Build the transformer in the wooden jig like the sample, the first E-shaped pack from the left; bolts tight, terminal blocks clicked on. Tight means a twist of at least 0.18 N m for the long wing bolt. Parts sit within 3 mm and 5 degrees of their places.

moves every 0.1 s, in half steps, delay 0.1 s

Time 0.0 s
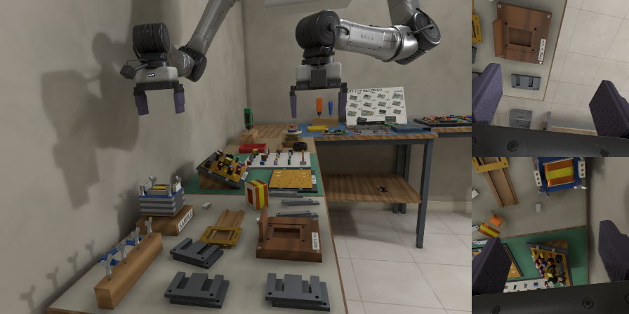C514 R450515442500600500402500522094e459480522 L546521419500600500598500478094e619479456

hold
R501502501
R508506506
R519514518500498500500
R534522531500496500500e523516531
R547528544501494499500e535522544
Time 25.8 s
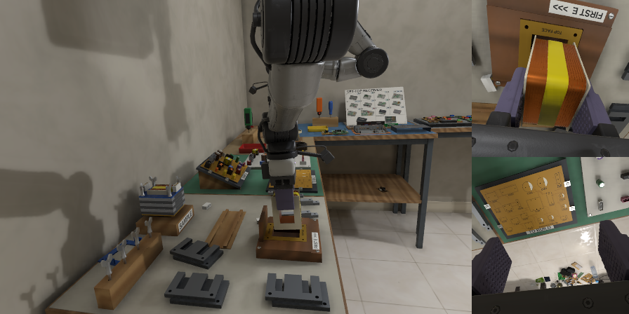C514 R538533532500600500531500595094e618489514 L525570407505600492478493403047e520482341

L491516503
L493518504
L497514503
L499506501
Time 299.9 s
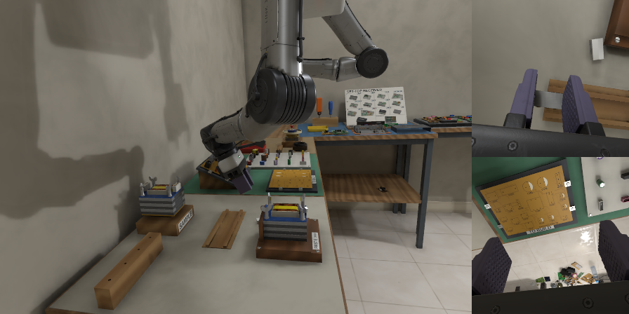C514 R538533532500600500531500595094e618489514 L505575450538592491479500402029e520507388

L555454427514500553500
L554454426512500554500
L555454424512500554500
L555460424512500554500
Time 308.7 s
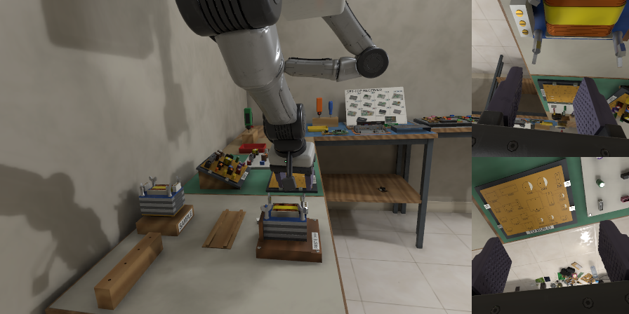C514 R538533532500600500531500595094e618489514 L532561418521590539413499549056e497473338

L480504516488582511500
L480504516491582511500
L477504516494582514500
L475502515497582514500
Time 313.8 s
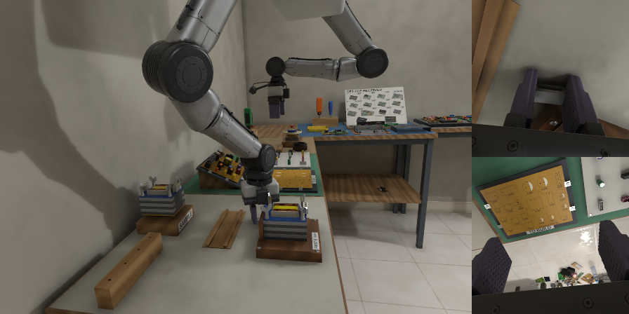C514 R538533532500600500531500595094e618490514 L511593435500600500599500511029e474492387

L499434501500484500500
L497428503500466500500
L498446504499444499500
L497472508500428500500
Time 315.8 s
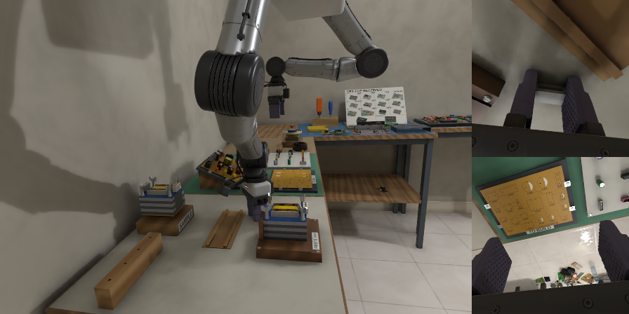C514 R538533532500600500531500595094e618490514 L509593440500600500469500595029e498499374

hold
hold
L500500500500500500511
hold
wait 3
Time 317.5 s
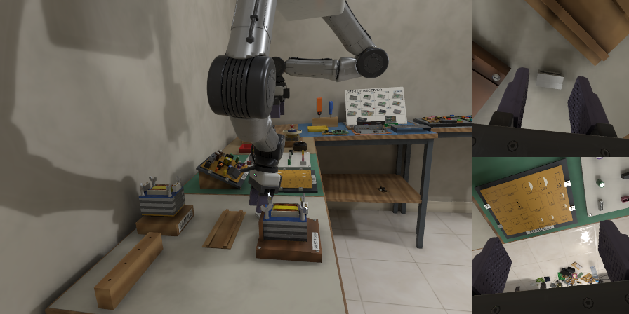C514 R538533532500600500531500595094e618490514 L510587440474596491469500595044e504501376

L514490503482500555500
L513490505484500548500
L511492503489500538500
L504494502494500522500
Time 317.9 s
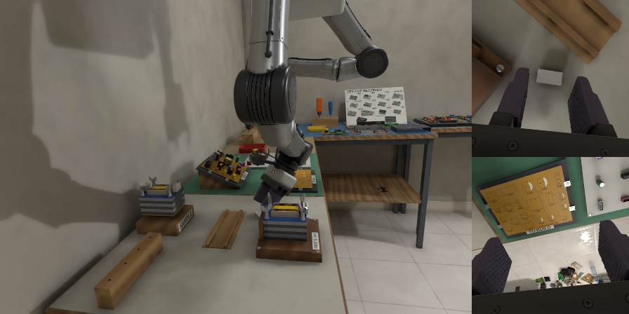C514 R538533532500600500531500595094e618490514 L513585441443580481469500595044e514506386

hold
hold
hold
L486510497500500500494
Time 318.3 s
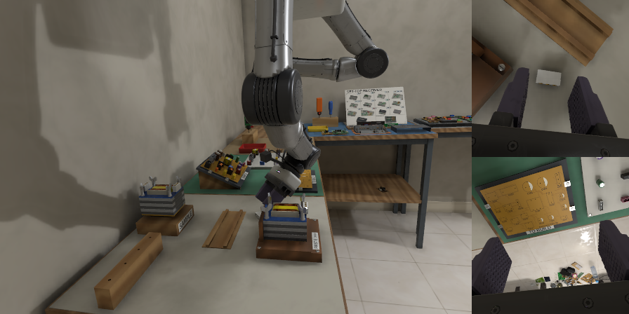C514 R538533532500600500531500595094e618490514 L514584441433571478469500595044e517507389

L471518492
L466520490
L475520491
L489520497
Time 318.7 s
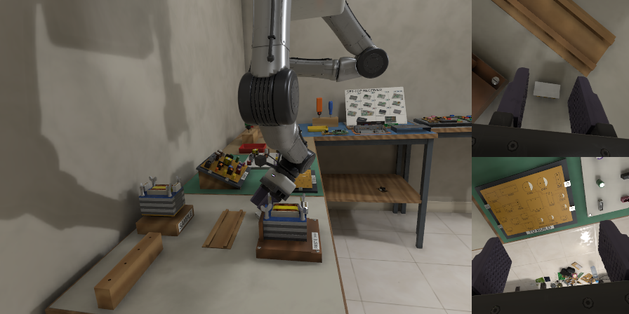C514 R538533532500600500531500595094e618490514 L509587440432570478469500595044e515507388

L494518500
L499512501
hold
hold
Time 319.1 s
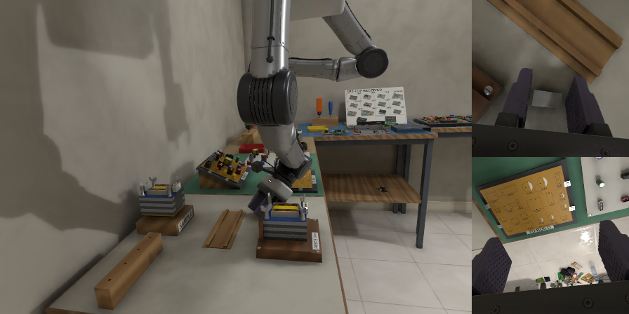C514 R538533532500600500531500595094e618490514 L507590440433571478469500595038e515507390

L501500501500500500462
hold
hold
hold
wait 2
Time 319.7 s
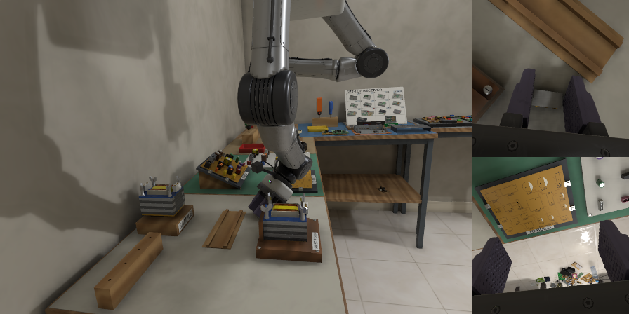C514 R538533532500600500531500595094e618490514 L507590440433571478469500595030e515507390

hold
hold
L500484497502502496500
L500466494505504490500
L498454483506508478500e460480439
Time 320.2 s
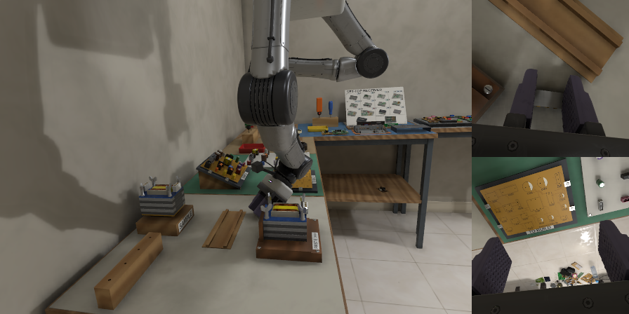C514 R538533532500600500531500595094e618490514 L508589440433571479470500595029e514507389

L497452476508512465500e446470424
L495450472510516455500
L498450469510516452500
L501450469509516448500
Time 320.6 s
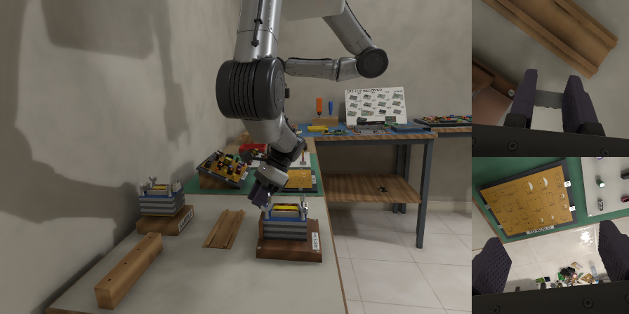C514 R538533532500600500531500595094e618490514 L507579436450586488478500597029e505501374

L501452469508518447500
L501454466506518445500
L501458463506518445500
L501466463503518445500
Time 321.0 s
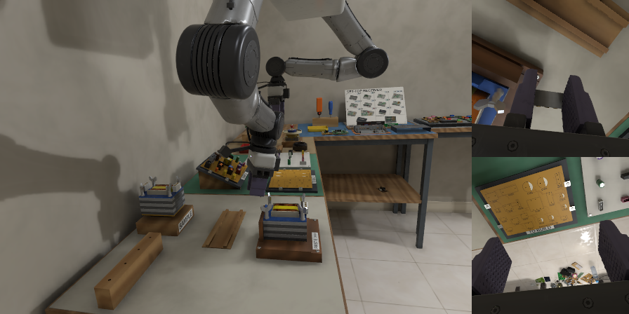C514 R538533532500600500531500595094e618490514 L508569429484599498490501599029e493490359

L501476463499518443500
L503488465498518442500
L503496462496518443500
L501498460496518446500
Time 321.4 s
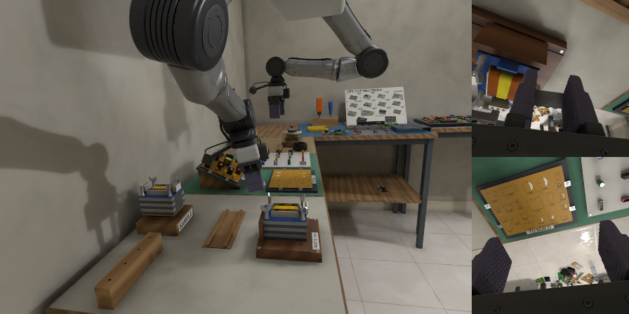C514 R538533532500600500531500595094e618489514 L508564422518598499502501600029e482479352

L500500462493518446500
L500506462492516447500
L501516466490516452500
L501530477494512467500
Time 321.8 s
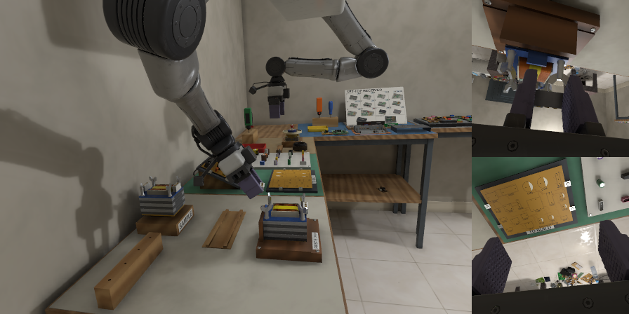C514 R538533532500600500531500595094e618490514 L508564413557582490516501599029e475475354

L502538490496506481500
L502528496
hold
hold
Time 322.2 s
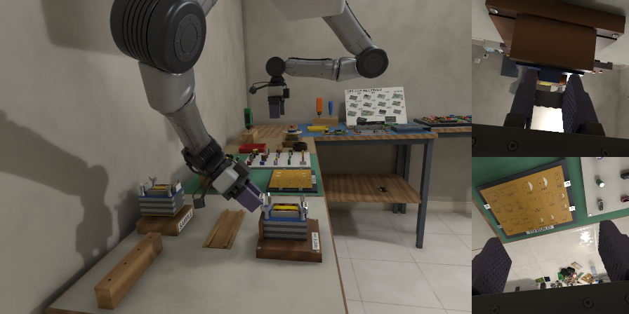C514 R538533532500600500531500595094e618490514 L509570410569571485521500598029e475479360

hold
L503502500495500491500
L503506500489502483500
L501508501485502478500
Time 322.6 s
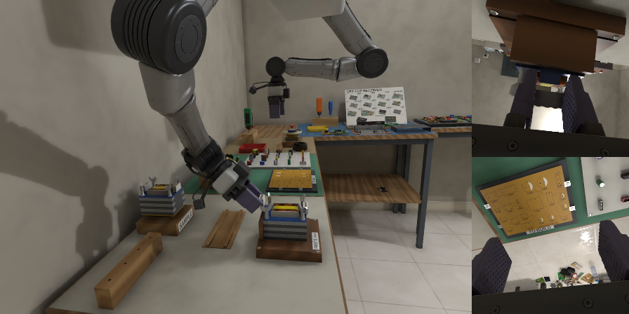C514 R538533532500600500531500595094e618490514 L509570410570570484521501598029e475480360

L504506502485502478500
L504504499485502481500
L503506500488502484500
L500506500492500488500
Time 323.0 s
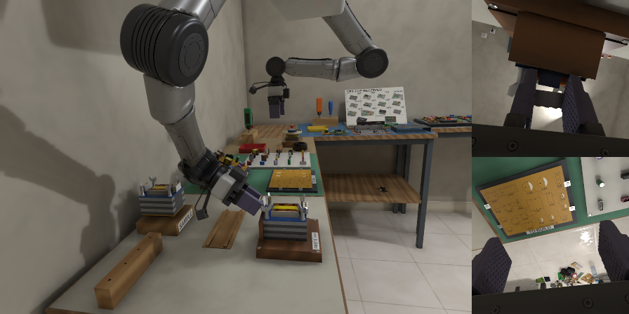C514 R538533532500600500531500595094e618490514 L509572410579556477523508597029e474484367

L500506500
L503504497
L504502499
L507500499
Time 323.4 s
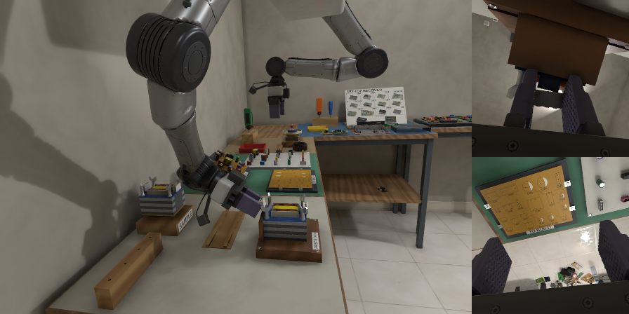C514 R538533532500600500531500595094e618490514 L509573410582551475524510597029e475486370

hold
L504502499501502507500
L501502499504502513500
L501502499505500517500e492488486
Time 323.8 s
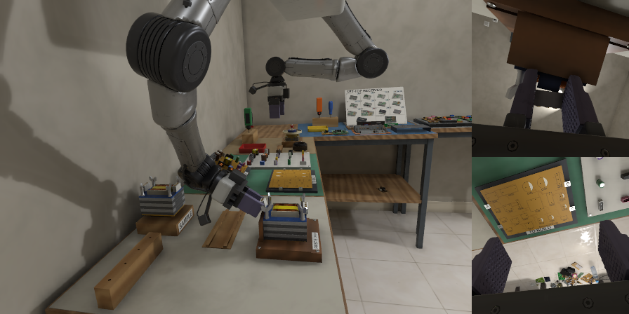C514 R538533532500600500531500595094e618490514 L510573410582551475524510597029e475486369

L500504497504500519500
L500504497502500514500
L499504496501500510500
L497504494501500510500
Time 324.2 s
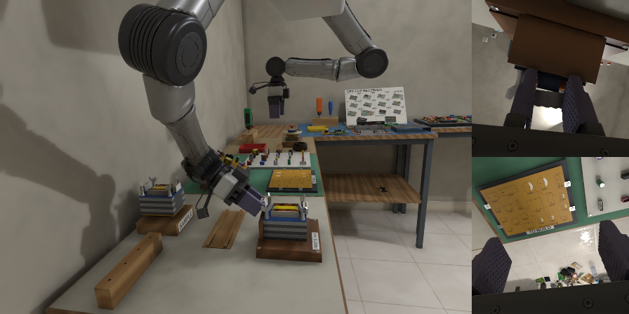C514 R538533532500600500531500595094e618490514 L510572410576561476523510597029e474483366

L497504494502500511500
L497506494510500510500
L497508494517500509500
L496510496517500509500
